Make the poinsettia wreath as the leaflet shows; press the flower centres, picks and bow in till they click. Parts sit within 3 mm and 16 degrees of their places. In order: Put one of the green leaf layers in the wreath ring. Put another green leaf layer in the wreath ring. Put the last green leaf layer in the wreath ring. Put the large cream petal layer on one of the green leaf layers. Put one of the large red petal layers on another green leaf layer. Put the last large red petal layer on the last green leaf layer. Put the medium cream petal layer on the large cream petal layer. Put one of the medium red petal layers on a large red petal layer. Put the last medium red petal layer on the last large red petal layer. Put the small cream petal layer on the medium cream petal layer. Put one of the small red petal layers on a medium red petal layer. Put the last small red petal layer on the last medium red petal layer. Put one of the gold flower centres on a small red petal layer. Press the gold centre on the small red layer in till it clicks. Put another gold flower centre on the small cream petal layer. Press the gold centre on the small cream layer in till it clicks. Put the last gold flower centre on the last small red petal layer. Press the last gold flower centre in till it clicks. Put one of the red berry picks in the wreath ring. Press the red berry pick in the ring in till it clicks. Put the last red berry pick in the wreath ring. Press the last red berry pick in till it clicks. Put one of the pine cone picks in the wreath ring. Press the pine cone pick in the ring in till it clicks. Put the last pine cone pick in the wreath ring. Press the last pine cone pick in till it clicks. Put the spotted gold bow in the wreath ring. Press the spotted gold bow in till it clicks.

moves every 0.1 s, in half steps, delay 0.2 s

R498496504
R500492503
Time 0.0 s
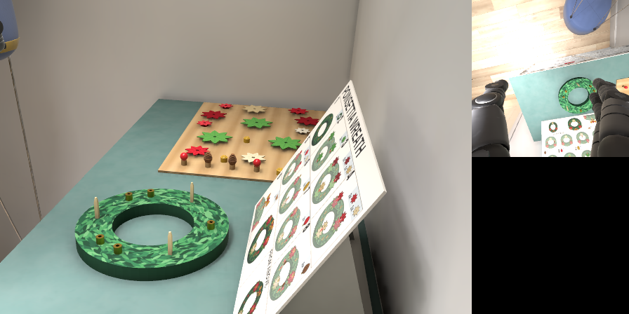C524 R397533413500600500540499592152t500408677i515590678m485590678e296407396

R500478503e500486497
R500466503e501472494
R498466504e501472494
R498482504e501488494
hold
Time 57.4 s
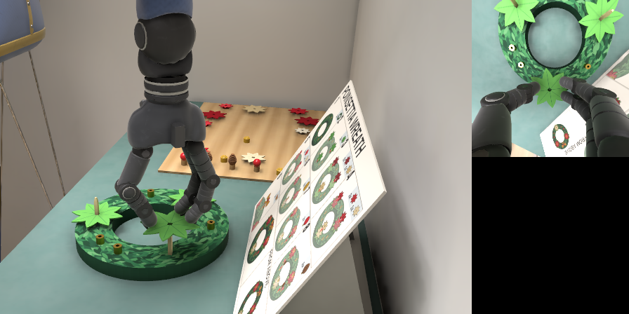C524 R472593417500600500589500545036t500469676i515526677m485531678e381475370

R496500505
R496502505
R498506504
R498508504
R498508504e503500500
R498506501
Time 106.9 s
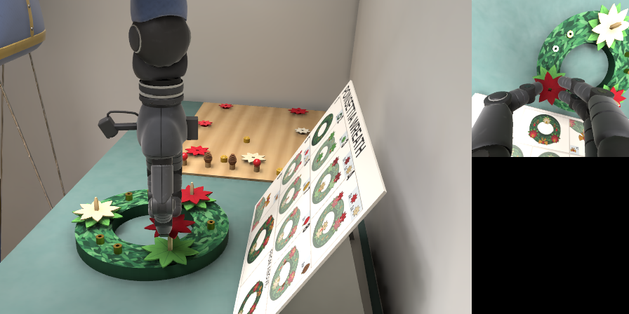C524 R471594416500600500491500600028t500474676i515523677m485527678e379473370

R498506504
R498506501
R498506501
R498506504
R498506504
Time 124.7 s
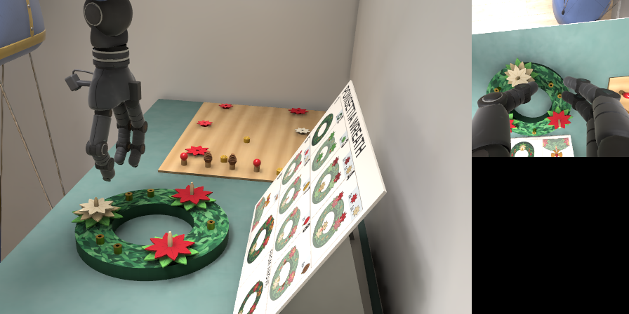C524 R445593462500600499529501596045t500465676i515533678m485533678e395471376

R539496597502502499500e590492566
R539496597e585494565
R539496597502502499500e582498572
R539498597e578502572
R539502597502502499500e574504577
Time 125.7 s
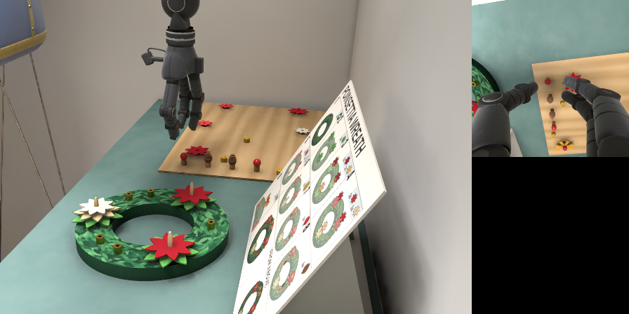C524 R469594515499600500532500595045t500465676i515534678m485533678e447467419

R511526534
R504524517
R500518507
R500512503
R498506501
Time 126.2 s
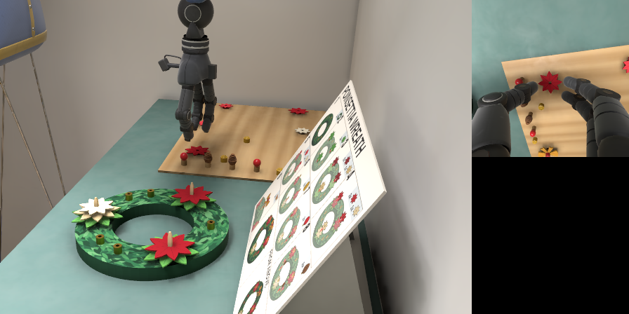C524 R474601528499600500533500594045t500465676i515534678m485533678e456472431

R497502502
hold
R500500503
hold
hold
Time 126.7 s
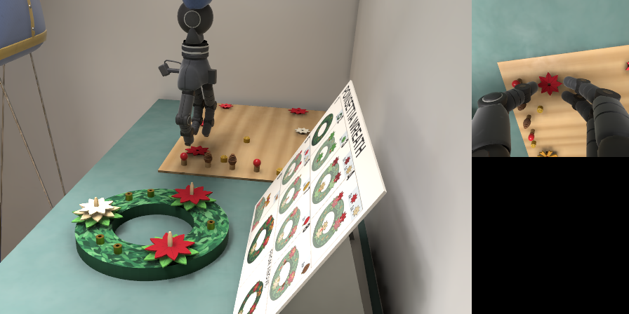C524 R474603529500600500533500595045t500465676i515534678m485533678e456474431

hold
hold
R497498502
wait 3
R497512500
R497524500e502516503
R497528500
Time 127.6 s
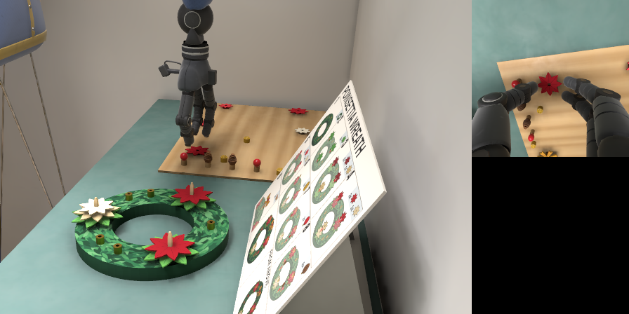C524 R474603529500600501533500595045t500465676i515534678m485533678e456474431

R498522501
R497514502
R497504502
R498500501
hold
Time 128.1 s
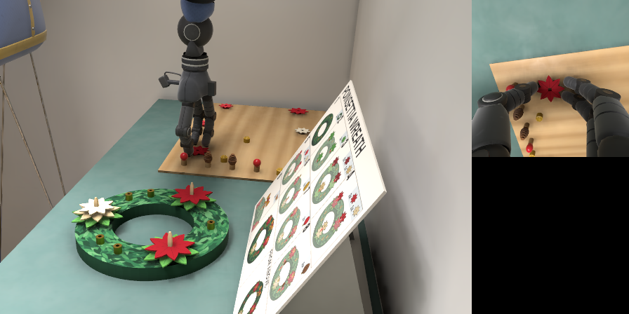C524 R474610528500600500533500595045t500465676i515534678m485533678e457478432

hold
Rt500504500i500496500m500496500
Rt500511500i500488500m500488500
Rt500511500i500488500m500488500
Rt500512500i500488500m500488500
Rt500500499i500500499m500499499
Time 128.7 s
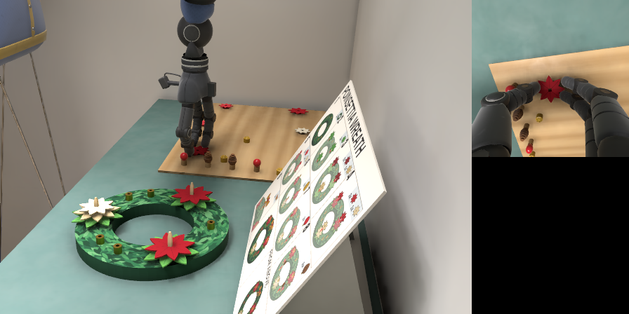C524 R474610528500600501533499595032t500472676i515527678m485526678e457479432

Rt500505499i500496499m500495499
Rt500506498i500495498m500494498
Rt500507499
Rt500507498i500495499m500493498
Rt500507498
hold
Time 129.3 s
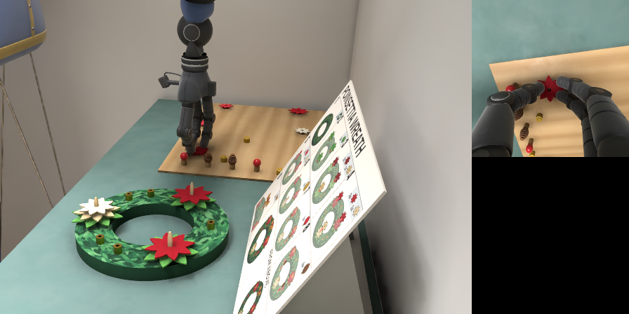C524 R474610528500600501533499595020t500478676i515519677m485522678e457478432

hold
R498496501
R498490501
R498478501
R497462500
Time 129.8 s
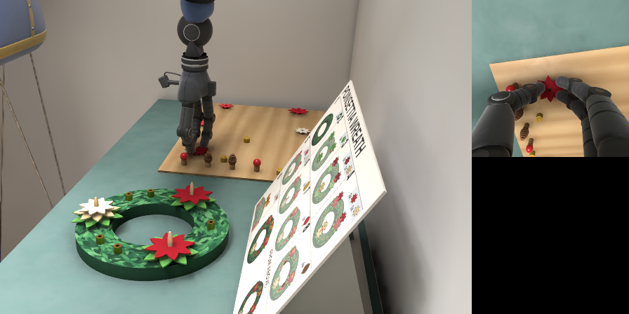C524 R474609528500600501533500595019t500478676i515519677m485522678e457478432

R498444490498498501500
R500434476e478452472
R501436456500498500500
R500444437
R501458418498498501500
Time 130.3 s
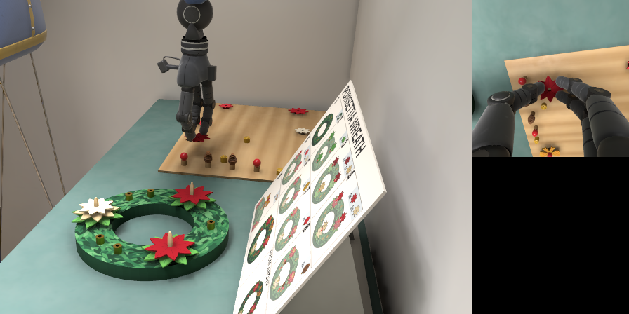C524 R474598525500600500532500595019t500478676i515519677m485522678e454470428

R504470404498496501500e437482424
R503482400e431488419
R504488397500498500500e426500420
R502496398497498500500e431504429
R501498397497498500500e430506435
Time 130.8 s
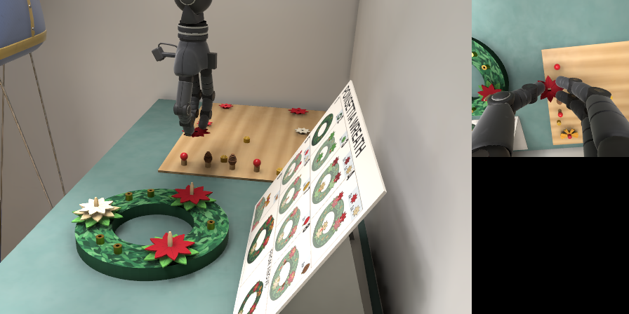C524 R475588501500600501530499596019t500478676i515519677m485522678e437464408

R504498397498496501500e428508436
R502500398e429508440
R501504414497498500500e443510454
R501506428e451510461
R502508450
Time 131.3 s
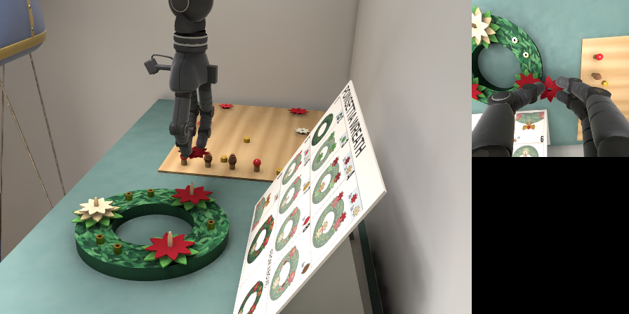C524 R476588473499600501527499596019t500478676i515519677m485522678e417465390

R501510470
R499510488499498498500
R499510498
R498506501
hold
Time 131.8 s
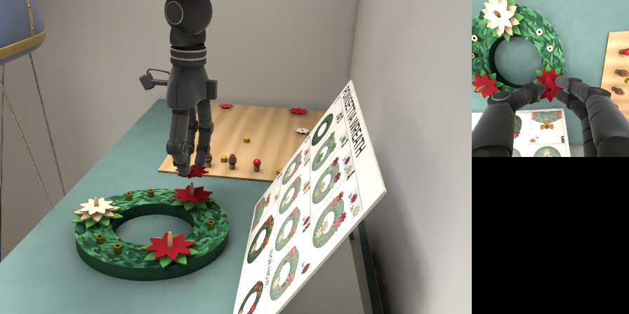C524 R476591460500600500526500597019t500478676i515519677m485522678e409467385

R497500502
hold
hold
hold
R500498503500502500500
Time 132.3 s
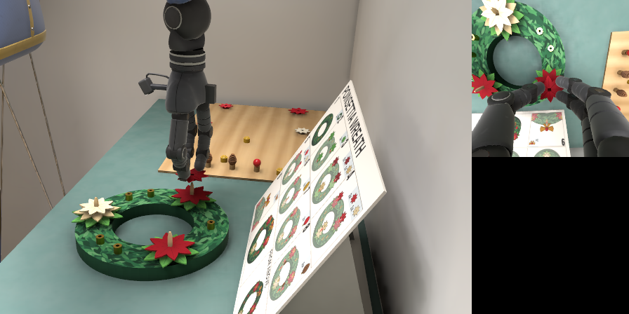C524 R476593460500600500526500597019t500478676i515519677m485522678e409468384

R498500504
R497504502500502500500
R497506502
R497506502
R500506503
R500508503
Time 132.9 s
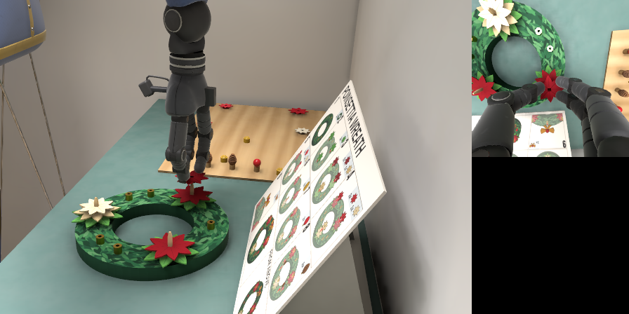C524 R476594460500600500527500596019t500478676i515519677m485522678e410469384

R497508502
R497508502
R498508501
R498508501
R497508502
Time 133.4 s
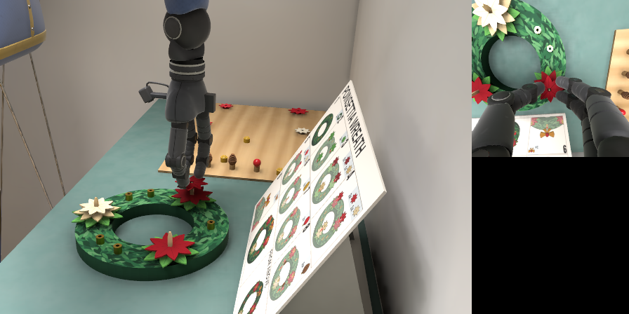C524 R476597460500600500527500596019t500478676i515519677m485522678e410470385

R498506504
R498506504
R497506502e500502500
R498504501
R498502501
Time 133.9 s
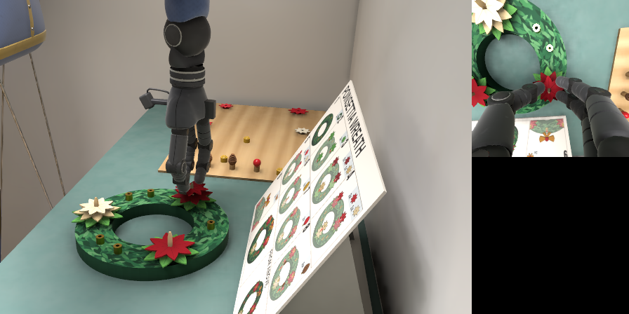C524 R476600460500600500527500596019t500478676i515519677m485522678e411472385

hold
R498498504
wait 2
Rt500505498i500498499m500495498
Rt500498499i500505500m500502499
Rt500490500i500512501m500509500
Rt500487500i500514501m500512500
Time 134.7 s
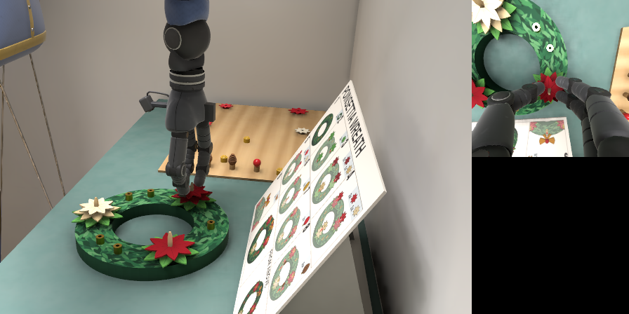C524 R476601460500600500527500596019t500478676i515519677m485522678e411472385

Rt500487501i500511501m500511501
Rt500494500m500506500
Ri500502500m500502500
hold
R498496501t500501500
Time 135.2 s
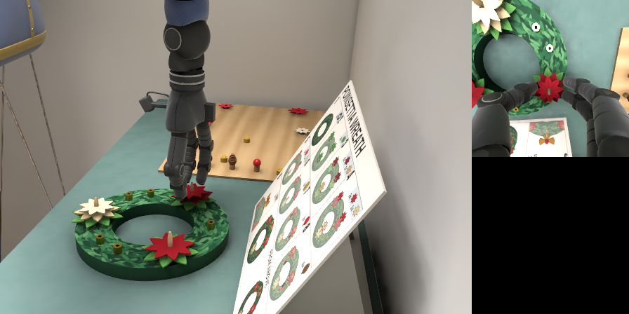C524 R476601460500600500527500596047t500464676i515533678m485534678e411472385

R498494501
R500488503
R498476504
R499468506
R501466509500498500500
R509474523498492501500
R518482543498488501500e540486528
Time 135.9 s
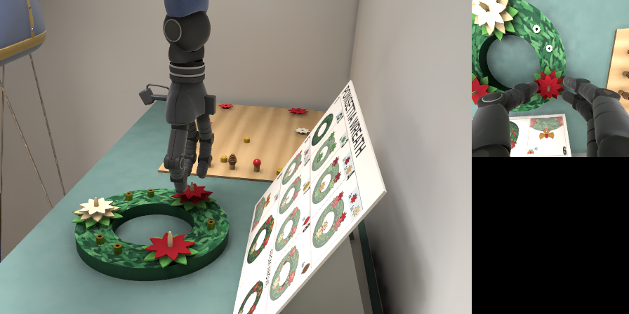C524 R476597460500600500527500596046t500465676i515533678m485534678e410470385

R529488565500482500500e557488543
R536490582500478500500e567488553
R540492594500474500500e575490565
R541494601500472500500e577494571
R543494602500472500500e576500574
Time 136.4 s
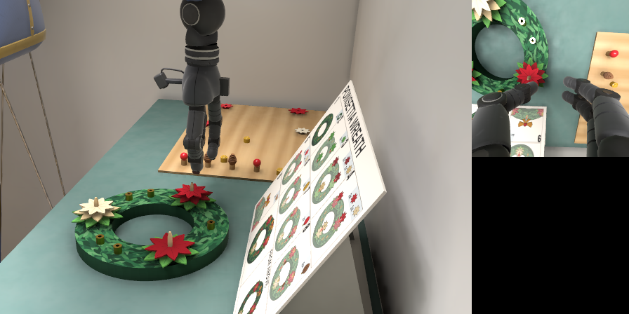C524 R482593473500600500514500599046t500465676i515533678m485534678e423466394

R543498599502472499500e569502574
R544498601502472499500e568498582
R544498604502472499500e565498586
R544496604502472499500
R543496602502472499500
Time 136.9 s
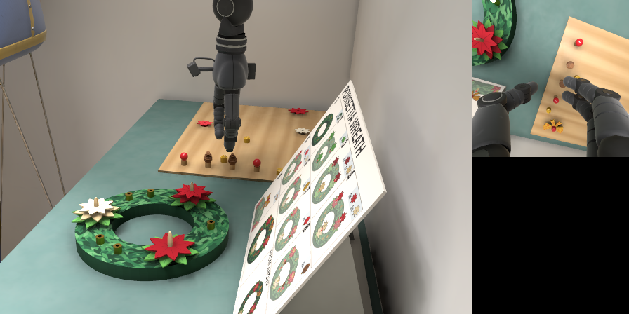C524 R495592500499600500487500599046t500465676i515533678m485534678e444464416

R543498602500472500500
R544498601499472498500e551500596
R545498603500472497500e545500595
R543496602502472499500e540502594
R541496601502472499500e536504597
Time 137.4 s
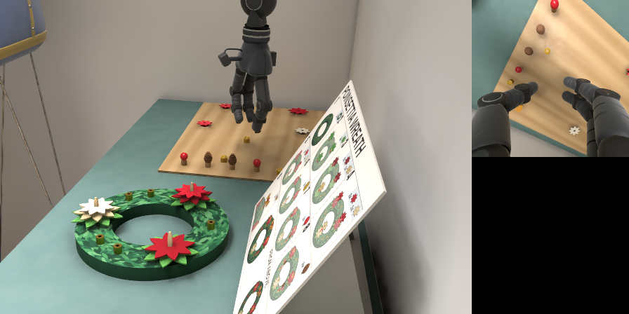C524 R508592529499600499461500592046t500465676i515533678m485534678e460463442

R544496601500472497500e533502602
R544498601500472497500
R544498604500472497500
R544496604500472497500
R543498602502472499500e516506613
